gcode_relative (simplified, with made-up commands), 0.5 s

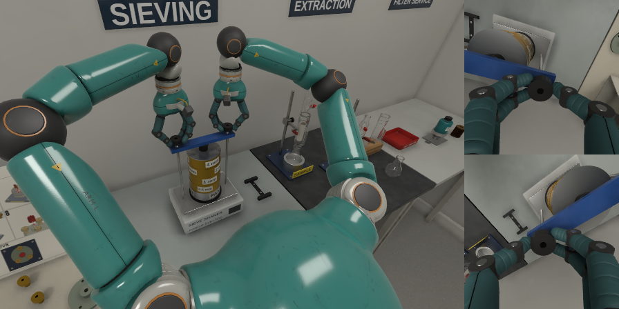R 454 -87 332, 0 1 -100, 51 86 1, 23, tips 0 -20 145, 12 20 146, -12 20 146. L 455 76 332, 0 0 -100, -22 98 0, 23, tips 0 20 145, 12 -19 146, -12 -20 146. Base. Camera -99 218 729, 67 -39 -63, -48 -88 4

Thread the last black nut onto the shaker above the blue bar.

T1 G91 G1 X0.3 Y0.6 Z1.0 A0.1 B-0.2 C-23.6 S7.7
T2 G91 G1 X0.9 Y0.1 Z0.0 A0.0 B0.0 C-23.5 S8.3
